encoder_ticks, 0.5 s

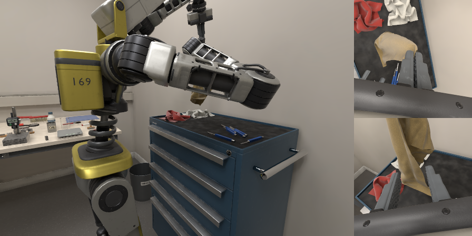R joints 71 35 -55 134 -137 71 48, 435 3 662, 70 62 -36, 66 -75 1, 41. L joints 139 0 -101 47 -78 109 -72, 506 69 845, 42 27 -86, 86 -41 29, 2. Torso joints 483. Base. Camera -117 -626 614, 55 81 -20, 83 -56 0
2860,2450,1426,3572,490,2860,2598,41,3626,2052,896,2587,1164,3284,1230,2,483,0,0,2048

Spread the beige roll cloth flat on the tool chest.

2833,2587,1459,3476,839,2666,2227,41,3626,2051,896,2585,1164,3284,1231,0,483,0,0,2048
